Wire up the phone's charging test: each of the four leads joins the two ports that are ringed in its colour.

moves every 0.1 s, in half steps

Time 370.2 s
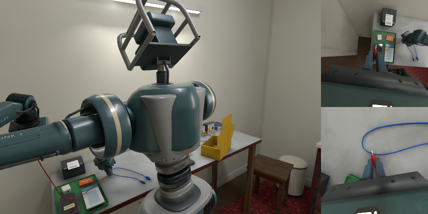C513 R418645486509595529595500468010e484575482 L378565411477587544589500546010e401530314

R506422509506482499500
R514406516507476497500
R523400528509468496500
R530398542512464496500e538450575 L501500503
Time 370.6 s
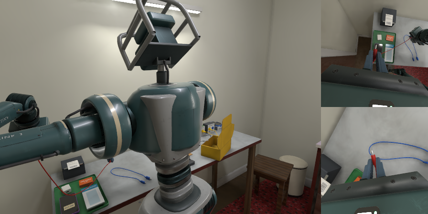C513 R421624491503593536599501489010e489569494 L378565411477587544589500546010e401530314

R538402552514462497500e542436580 L507500523503498502500
R542406554513460498500 L512500550505494503500
R541406556513460498500 L520500578508492505500
R541404556513460498500 L524500597510492506500
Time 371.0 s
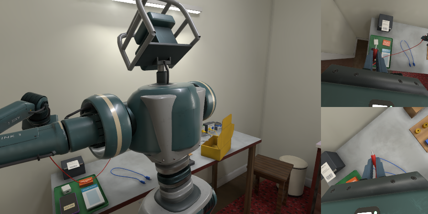C513 R430603503491589546598500519010e501556510 L381565424472584547587500550010e394533322

R539406555512460500500 L527500608512490507500
R539406555512460503500 L528502614514488508500
R539406555511460505500 L528502614514488508500
R538408552510462506500 L528500614512490507500e471522635
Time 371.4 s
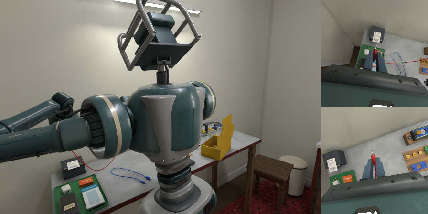C513 R439582514473583548588500548010e518544521 L387565449464577552582500557010e382541349

R535414550510464506500 L530498615512490507500e482516632
R532426543508468505500 L530498611514490508500
R524442534507476504500 L527502604513490510500
R514460523505484503500e538496503 L523500592511490509500
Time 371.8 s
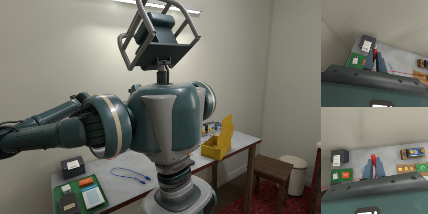C513 R445567523460579546575500566010e535537525 L393566472454570555577501563010e381545377

R507482511502492501500e521504501 L518500570508494505500
Re509502501 L511500547505496503500
R500500500500500500500 L505500522
hold
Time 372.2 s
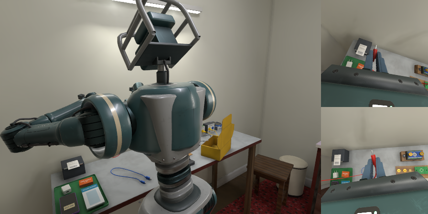C513 R446566524459579546574500567010e538537525 L395565481451567556575500566010e383546389

hold
hold
R500500500
hold
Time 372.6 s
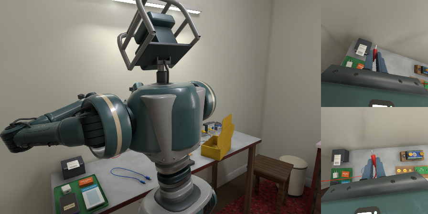C513 R446566524459579546574500567010e538537525 L395565481451567556575500566010e383546389

hold
B500498500
B499495499
B499492498
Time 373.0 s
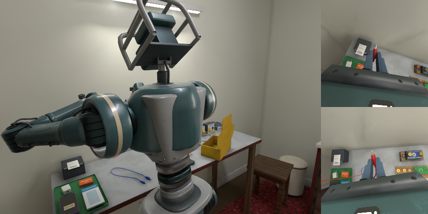C513 R447566525459579546574500567010e539537525 L396566482452568556576500565010e384546389

B499489497
B499487497
B498485497
B498482496
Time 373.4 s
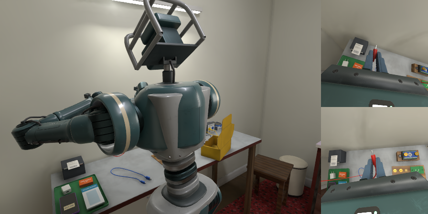C513 R453566529459579546575500566010e544537528 L402566487452568556576500565010e388546394

B498480495
B497477494
B497475494
B497473494
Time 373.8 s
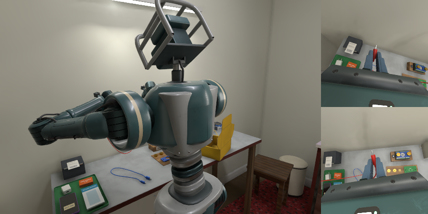C513 R464566536460579547576500565010e554537534 L412565495453567557577500563010e396546402

B497472494
B496470493
B496468492
B496466492
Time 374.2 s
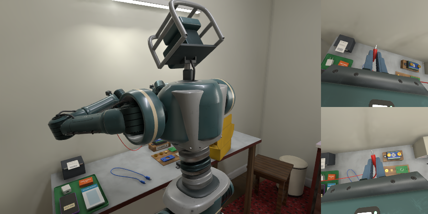C513 R478566545461579548577500563010e568537540 L425565505454567558579500562010e407546412

B496465492
B496464492
B496463491
B495462491
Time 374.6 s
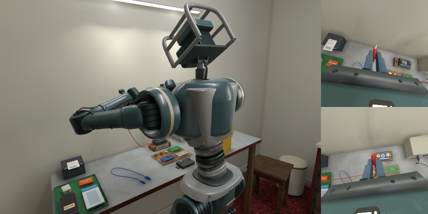C513 R495566556462579549579500561010e584537548 L441565517456567559580500560010e420546424

R500500500 B495461491
B495461491
B496461491
B496460491
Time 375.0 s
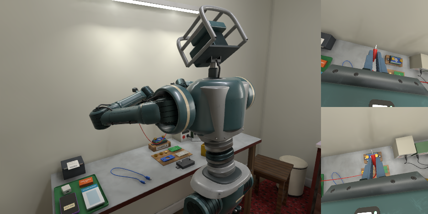C513 R513566566464579550581500559010e602537556 L458565529458567560582500557010e435546437

B495461491
B495461491
B495461491
B496462491
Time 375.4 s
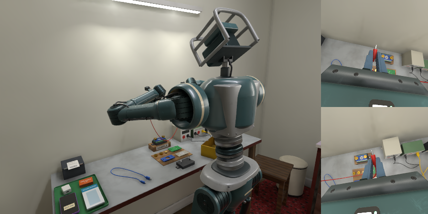C513 R532566576465579551582500557010e621537564 L476565540459567562584500555010e450546449

B496463491
B496464491
B496465492
B496466492
